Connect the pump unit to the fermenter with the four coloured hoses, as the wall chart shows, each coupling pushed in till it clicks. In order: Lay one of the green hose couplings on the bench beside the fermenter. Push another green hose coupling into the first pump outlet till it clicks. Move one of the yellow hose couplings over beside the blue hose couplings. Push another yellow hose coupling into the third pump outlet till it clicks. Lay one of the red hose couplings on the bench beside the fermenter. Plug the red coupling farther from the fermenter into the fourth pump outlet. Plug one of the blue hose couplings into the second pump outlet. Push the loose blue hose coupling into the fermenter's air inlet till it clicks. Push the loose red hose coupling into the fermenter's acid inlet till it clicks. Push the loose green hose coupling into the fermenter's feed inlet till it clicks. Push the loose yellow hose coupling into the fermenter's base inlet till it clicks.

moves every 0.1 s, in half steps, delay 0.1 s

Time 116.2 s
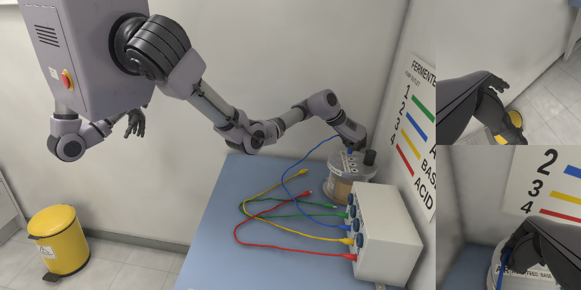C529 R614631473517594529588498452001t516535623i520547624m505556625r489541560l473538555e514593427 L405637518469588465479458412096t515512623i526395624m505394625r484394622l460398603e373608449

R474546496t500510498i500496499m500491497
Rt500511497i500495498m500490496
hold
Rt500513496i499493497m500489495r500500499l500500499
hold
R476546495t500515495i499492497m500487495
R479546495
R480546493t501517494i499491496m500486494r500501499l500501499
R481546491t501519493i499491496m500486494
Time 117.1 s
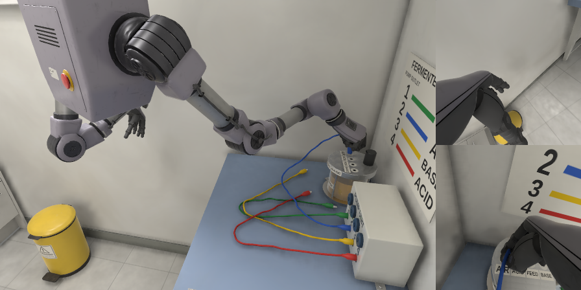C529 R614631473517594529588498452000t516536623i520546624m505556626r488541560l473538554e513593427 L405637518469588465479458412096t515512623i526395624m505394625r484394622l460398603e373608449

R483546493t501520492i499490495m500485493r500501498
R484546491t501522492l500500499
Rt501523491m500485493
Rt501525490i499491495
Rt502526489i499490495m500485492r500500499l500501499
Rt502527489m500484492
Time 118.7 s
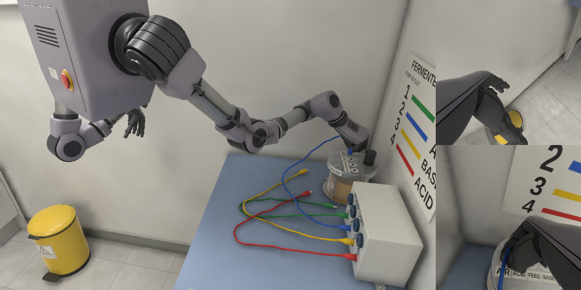C529 R615633473516594529588500452000t517536623i520546624m505555626r488543556l472540551e515592427 L404637518468588465480458412096t515512623i526395624m505394625r484394622l460398603e373608449

R494510498
R497502500
R502494501
R503488502
R504482501
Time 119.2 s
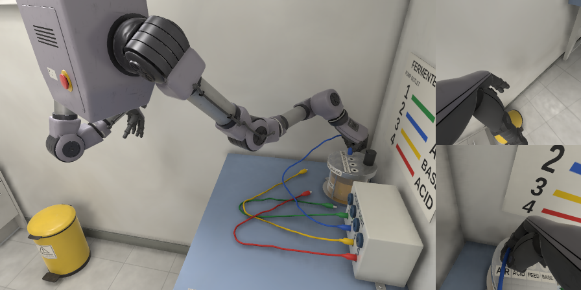C529 R615632473514595528588501452000t517537623i520545624m505556626r488543556l472540551e516590428 L403637518468588465480458412096t515512623i526395624m505394625r484394622l460398603e373608449

R504482501
hold
hold
hold
Rm500482490
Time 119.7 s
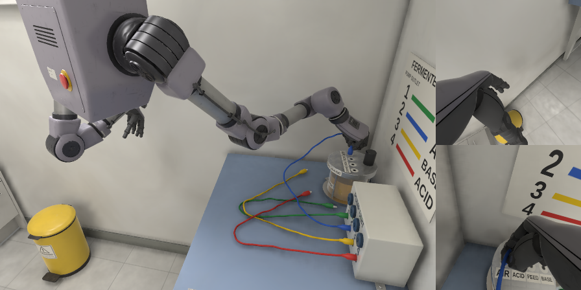C529 R616631473515595527588500452000t515538623i520545623m505554626r488543556l472540551e517590429 L403637518468588465480458412096t515512623i526395624m505394625r484394622l460398603e373608449

hold
hold
R500492500t503521491i499492496m500488493r500499501l500500501
Rt501506498i501507501m500500497r500499505l500499504
R500490500t501492501i502519502m500511499r501496507l501498507
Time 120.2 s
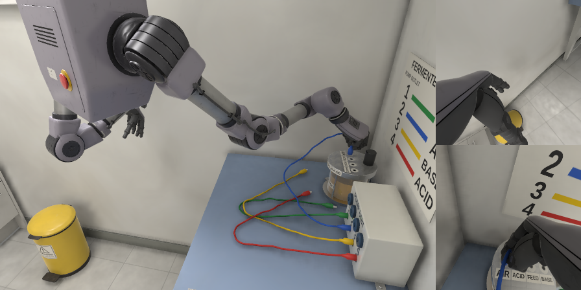C529 R616630473515595527588500452000t515538623i520545624m505554626r488543556l472540551e517590429 L403637518468588465480458412096t515512623i526395624m505394625r484394622l460398603e373608449

R500490497t500489501i502519502m500513499r500498507l500499506
R495488486t500487501i501515501m500513501r500499505l500499504
R488486476499498502500t500490501m500505501r500500503l500499502
R478480466494484505500t500493500m500501500r500500502
R471474459489468509500t500499500
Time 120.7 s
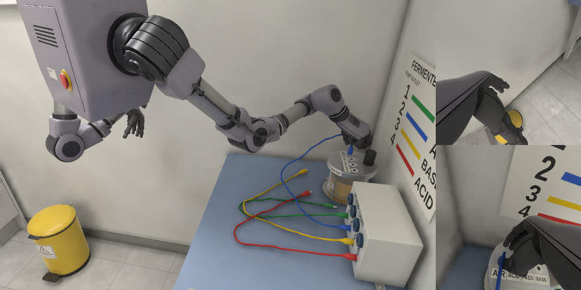C529 R614627471515595527588500453026t515526624i522566626m505568625r489540565l473538559e516591426 L403637518468588465480458412096t515512623i526395624m505394625r484394622l460398603e373608449

R462478470487452511500t500503500
R455488490485442511500
R452498505484438508500
R454504509486438505500
R454512506487438501500
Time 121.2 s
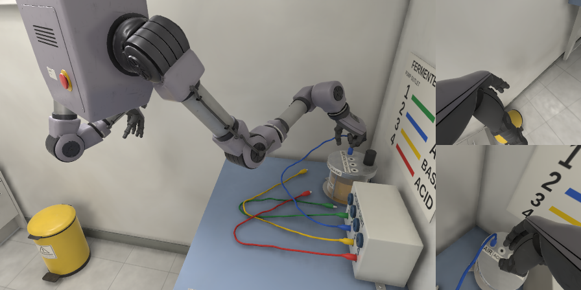C529 R603623465497598517600504495025t515526625i522567626m505567625r489540566l473537559e514597415 L403637518468588465480458412096t515512623i526395624m505394625r484394622l460398603e373608449

R454522501488436499500
R455530497491436496500
R460532493491438491500
R463536490494440488500
R464540489496438485500
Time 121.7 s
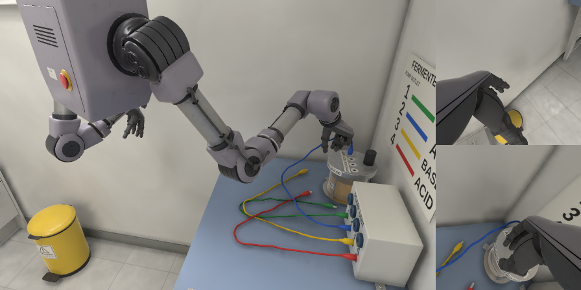C529 R591629465494600503586503551025t515527625i522567626m505567625r489540566l473537559e509602405 L403637518468588465480458412096t515512623i526395624m505394625r484394622l460398603e373608449

R465542487497440480500
R466540485498442479500
R465540484498442476500
R463542483500442473500
R463544483502444470500
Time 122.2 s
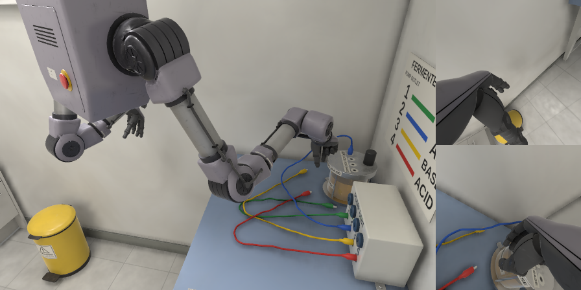C529 R582640461513599501545493589025t515527625i522567626m505567625r489540566l473537559e503606391 L403637518468588465480458412096t515512623i526395624m505394625r484394622l460398603e373608449

R465544484504446468500
R466548482504448464500
R467550484505448462500
R475550487506454465500
R489548492506462468500
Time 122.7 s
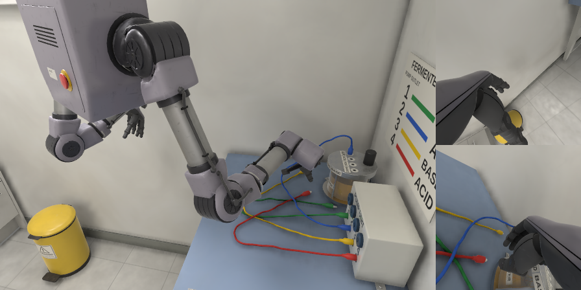C529 R573652457540590517492485598025t515527625i522567626m505567625r489540566l473537559e495606376 L403637518468588465480458412096t515512623i526395624m505394625r484394622l460398603e373608449

R498540496505474476500
R502532501502486487500
R503518502502494494500
hold
hold
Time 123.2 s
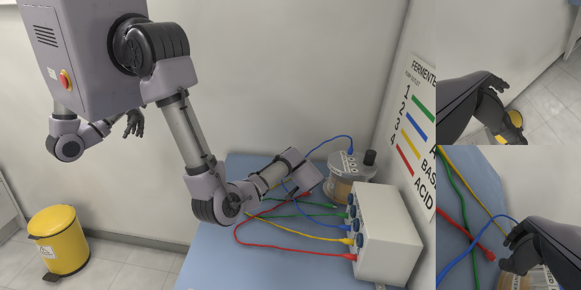C529 R572661457551581530468485594025t515527625i522567626m505567625r489540566l473537559e495606373 L403637518468588465480458412096t515512623i526395624m505394625r484394622l460398603e373608449

R500500500
hold
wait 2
R502512501502502494500
R500524503504506488500
R499534502505504486500
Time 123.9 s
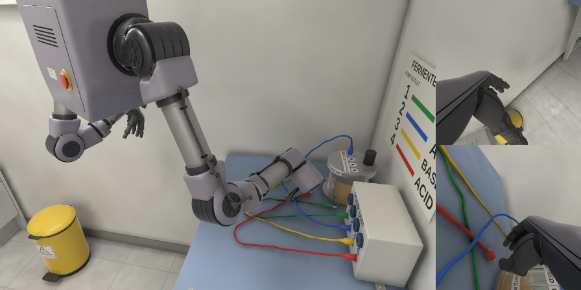C529 R573662457552579531469485594025t515527625i522567626m505567625r489540566l473537559e494606374 L403637518468588465480458412096t515512623i526395624m505394625r484394622l460398603e373608449

R498536499507502488500
R501532498505500489500
R498524499503500492500
R500514500502500494500
R498508499502500494500t500502500i500497500m500499500
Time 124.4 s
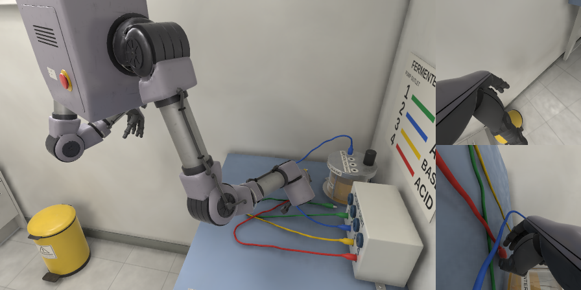C529 R573670457561572533469483594025t515527625i522567626m505567625r489540566l473537559e492607376 L403637518468588465480458412096t515512623i526395624m505394625r484394622l460398603e373608449

R500504500t500505500i499494500m500496500
R498504499502500497500t500505500
R499502502502500497500t501505500i499494500m500496500
R498502499502500497500t500505500i499494500m500495500
R500500500502500497500t501505500i499494500
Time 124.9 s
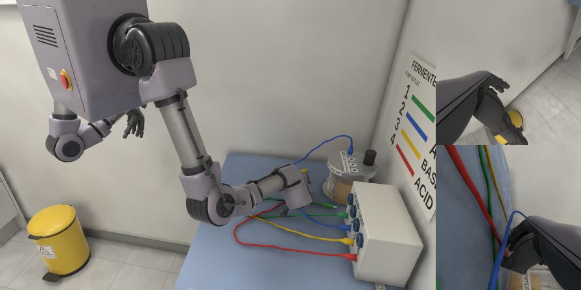C529 R573671457564569534468483593015t514531625i522561626m505563625r489540566l473537559e491607375 L403637518468588465480458412096t515512623i526395624m505394625r484394622l460398603e373608449

R500500500502500497500t501500499i500498499m500495500
R500502500502500497500t501500499m500495500
R498502499501500496500m500495500
R498500499501500496500t501502500i500498500m500500499
Rt501510498i500494499m500497498r500500499l500500499
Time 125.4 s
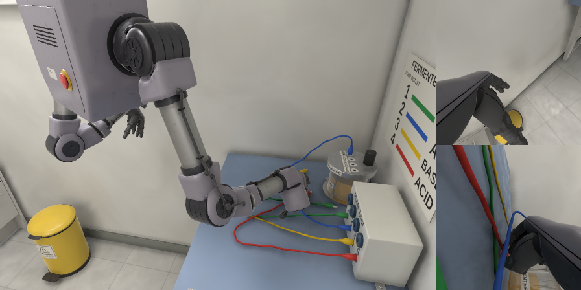C529 R573671457566566535468482593012t515531624i521559625m505557626r489540566l473537559e491607375 L403637518468588465480458412096t515512623i526395624m505394625r484394622l460398603e373608449

R500496500501500498500t502518495i499491497m500494497r500500497l500500498
R500490500t502519494i499489496m500493497l500500497
R497478500t502515495i499491496m500494497r500500497
R497466500t502514495r500500497l500500498
R496458502l500500498
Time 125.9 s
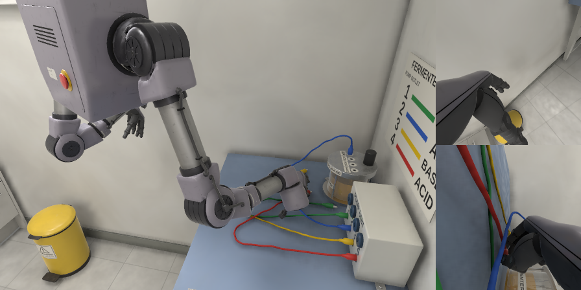C529 R572669457567565536467482593008t515534624i521558626m505556625r489540563l473537556e490607373 L403637518468588465480458412096t515512623i526395624m505394625r484394622l460398603e373608449

R497460500r500500497l500500498
R497478500
Rm500495498r500501497l500501498
hold
R502500501
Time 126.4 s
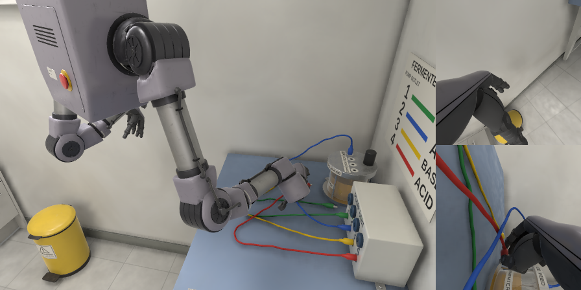C529 R571662457567565536467482593008t515534624i521558625m505556624r489540559l473537554e488607371 L403637518468588465480458412096t515512623i526395624m505394625r484394622l460398603e373608449

Rr500501498l500501498
hold
hold
R502488501500502507500i499490497r500501499l500501499
R504474501501506516500
R508464503500514527500
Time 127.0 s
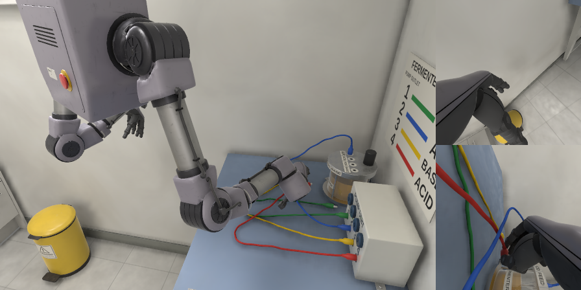C529 R572660458565567535469481593008t515534624i521559626m505556625r488542556l472539551e489607371 L403637518468588465480458412096t515512623i526395624m505394625r484394622l460398603e373608449

R512458504500520537500
R515456506499526542500
R516456505498530543500
R515458506499534542500
R515458506501536540500
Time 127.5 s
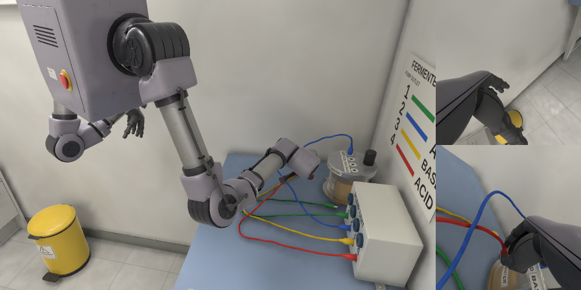C529 R575649458544587522499476597008t515534624i521559626m505556625r488543556l472540551e493606373 L403637518468588465480458412096t515512623i526395624m505394625r484394622l460398603e373608449

R515460506500538537500
R518458506500540537500
R515462506500542534500
R515462506500544530500
R514464505502546528500
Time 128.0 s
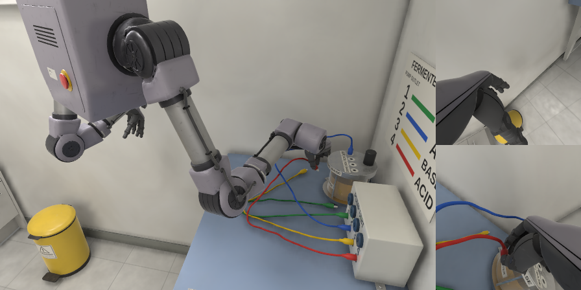C529 R578639459518598511541482589008t515534624i521559626m505556625r488543556l472540551e498606380 L403637518468588465480458412096t515512623i526395624m505394625r484394622l460398603e373608449

R518464503503548527500t501513496
R519466501504548522500
R520470503505548521500t501514495i499489496
R520472503504550518500t502516495i499488496m500493497
R524474500507550515500t502513496i499490496m500495497
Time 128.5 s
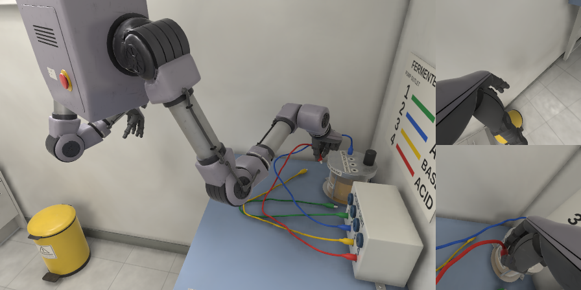C529 R582630460500599510579493561008t514534624i521558626m505556625r488543556l472540551e502606389 L403637518468588465480458412096t515512623i526395624m505394625r484394622l460398603e373608449

R526478502508550513500t503515495i499490496m500494497
R527480500507552510500t503513496i499491496m500495497l500501500
R529482501510552507500t503515495i499490496
R527486500511552505500t503517494i499489496m500494497
R528488498512552504500t503515496i499490497
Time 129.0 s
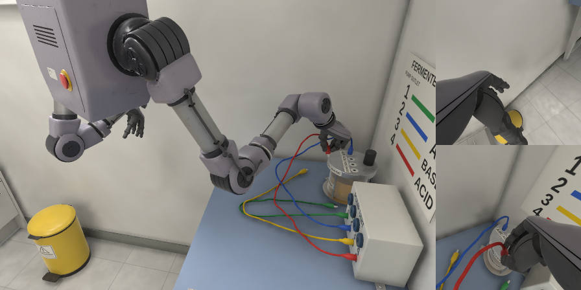C529 R589624460497598520598499517008t514533624i521558625m505556624r488543556l472541551e504605399 L403637518468588465480458412096t515512623i526395624m505394625r484394622l460398603e373608449

R528490498512552501500t503513496i499491497m500495498
R528492498514552498500t503515495i499489496m500494497
R526494499515550496500t503518494m500493497
R526494499516550495500t503514496i499491497m500495498
R527494500516550492500
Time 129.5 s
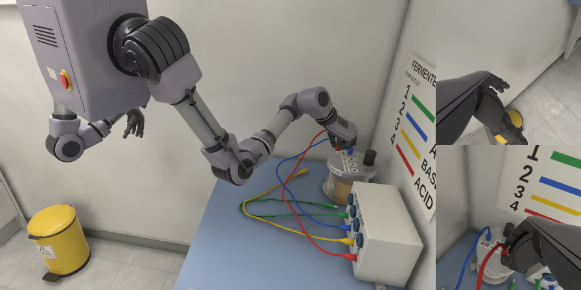C529 R597622460510594531595500469008t514534624i521558626m505556624r488543556l472541551e505604407 L403637518468588465480458412096t515512623i526395624m505394625r484394622l460398603e373608449

R527496500517550490500
R526498499518548489500
R524498498518544486500
R522502501515540486500
R516508502511528491500
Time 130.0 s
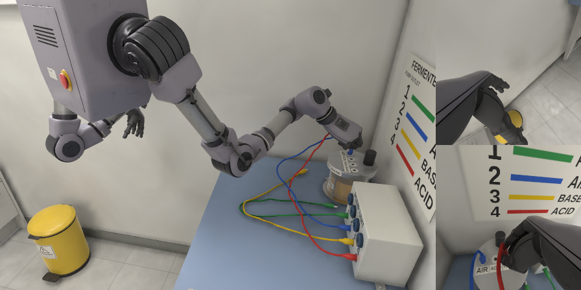C529 R605621460535586536573500432008t514534624i521558626m505556625r488543556l472541551e505602415 L403637518468588465480458412096t515512623i526395624m505394625r484394622l460398603e373608449

R509512501508516493500
R504510498
hold
hold
hold
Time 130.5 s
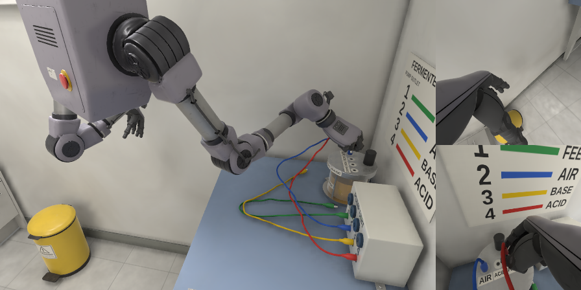C529 R607623460542583536565500424008t514534624i521558626m505556625r488543556l472541551e505602417 L403637518468588465480458412096t515512623i526395624m505394625r484394622l460398603e373608449

hold
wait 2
R508508506500502503500
R515518511501502506500
R517524515
R515524511t504513496i499490496
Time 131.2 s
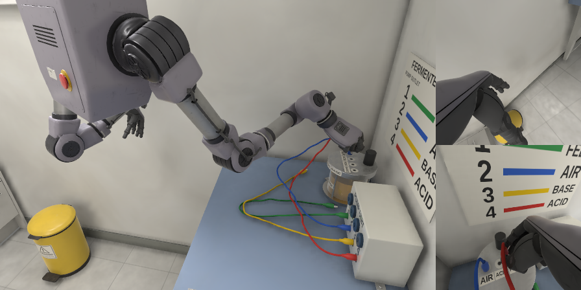C529 R609625461541584536565502424008t514534624i521558626m505556625r488543556l472541551e506601418 L403637518468588465480458412096t515512623i526395624m505394625r484394622l460398603e373608449

R508522506
R505520504
R500516503
R499514502
R498510499
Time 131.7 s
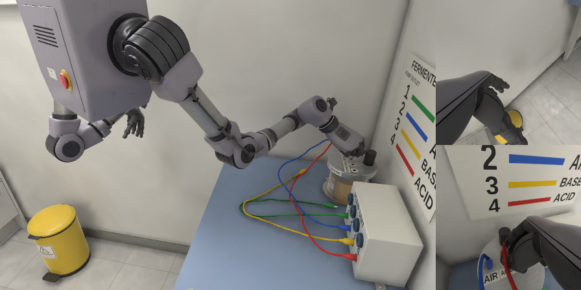C529 R611630463540584536565502424008t515534624i521558626m505555624r488543556l472541551e507599420 L403637518468588465480458412096t515512623i526395624m505394625r484394622l460398603e373608449

R501506498
R500504500
R500504500
hold
Rt502516495i499489496
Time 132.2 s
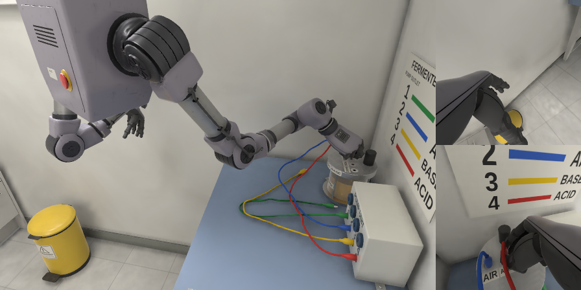C529 R611632463541584536565502424008t515533624i521558626m505555624r488543556l472541551e507600420 L403637518468588465480458412096t515512623i526395624m505394625r484394622l460398603e373608449

Rt502518494i499488496m500495498
Rt503520493i499487495m500494497
hold
R500504500i499486495
R500506500
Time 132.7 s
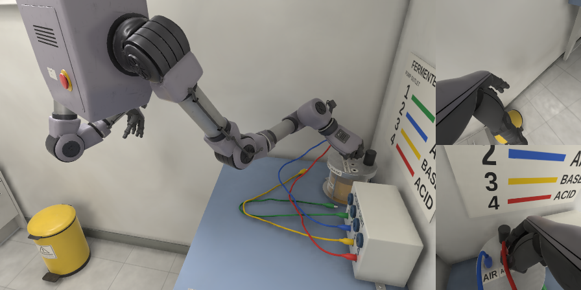C529 R611632463541584536565502424008t515534624i521558626m505555624r488543556l472541551e507600420 L403637518468588465480458412096t515512623i526395624m505394625r484394622l460398603e373608449

hold
R500508500
hold
R497506500
R498504499
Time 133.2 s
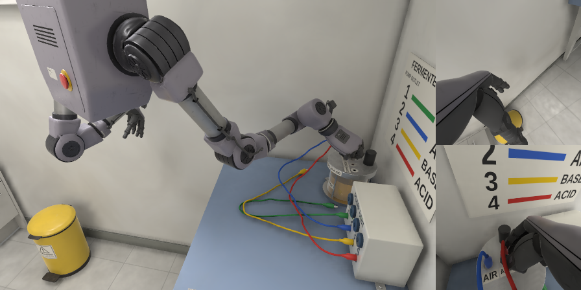C529 R611632463541584536565502424008t515534624i521558626m505555624r488543556l472541551e507600420 L403637518468588465480458412096t515512623i526395624m505394625r484394622l460398603e373608449

R500504500
R500502500
R497500500
R497502500
R500506500
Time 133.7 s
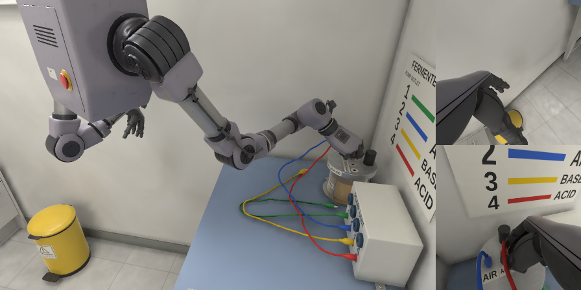C529 R611632463540584536565502424008t515534624i521558626m505555624r488543556l472541551e507600420 L403637518468588465480458412096t515512623i526395624m505394625r484394622l460398603e373608449

R500508500t502517494i499487495m500495498
Rt503519493i499486494m500494498
hold
R499506504
R499504502
